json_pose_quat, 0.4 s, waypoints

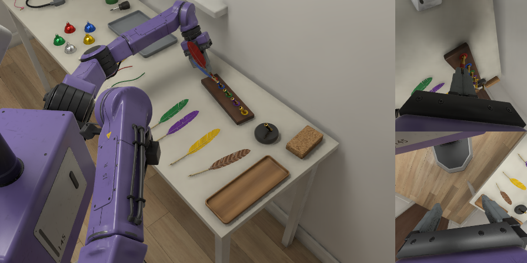R 288 56 303, 0 0 -100, 0 100 0, 94. L 362 691 73, 40 -35 -84, 91 3 42, 4. Camera 474 -368 965, -10 65 -76, 99 10 -4
{"right": {"position": [0.288, 0.056, 0.303], "rotation": [0.000, 0.000, -1.000, 0.000], "gripper": 0.094}, "left": {"position": [0.362, 0.691, 0.073], "rotation": [0.278, 0.696, 0.661, 0.025], "gripper": 0.004}}

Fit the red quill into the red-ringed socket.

{"right": {"position": [0.288, 0.056, 0.304]}, "left": {"rotation": [0.279, 0.696, 0.661, 0.024], "gripper": 0.026}}
